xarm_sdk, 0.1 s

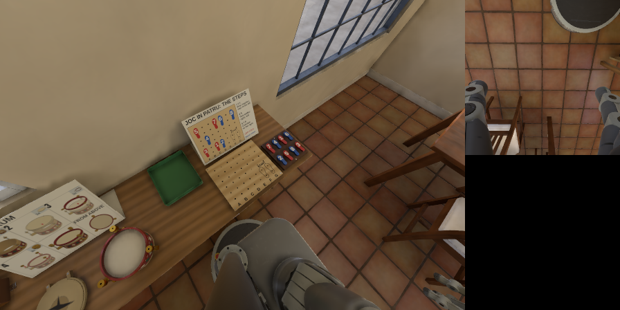R 388 -339 1099, 0 0 -100, 0 100 0, 152, tips 0 -93 176, 30 125 157, 0 90 178, -30 125 157. Base. Head 56 62. Camera -24 209 1686, 26 38 -89, 83 -56 0
arm.set_servo_cartesian([387.7, -338.8, 1099.5, 180.0, 0.0, 180.0])
arm.set_gripper_position(850)
arm.move_thumb(0.0, -92.6, 176.0)
arm.move_index(30.3, 124.6, 156.7)
arm.move_middle(0.0, 90.1, 178.2)
arm.move_ring(-30.3, 124.6, 156.7)
base.move(0.0, 0.0, 0.0)
head.move(56.0, 62.5)

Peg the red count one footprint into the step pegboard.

arm.set_servo_cartesian([390.7, -326.1, 1098.8, 180.0, 0.0, 183.2])
arm.set_gripper_position(765)
arm.move_thumb(0.0, -80.8, 175.9)
arm.move_index(30.3, 124.5, 156.5)
arm.move_middle(0.0, 78.1, 178.2)
arm.move_ring(-30.3, 124.5, 156.5)
head.move(55.9, 62.4)
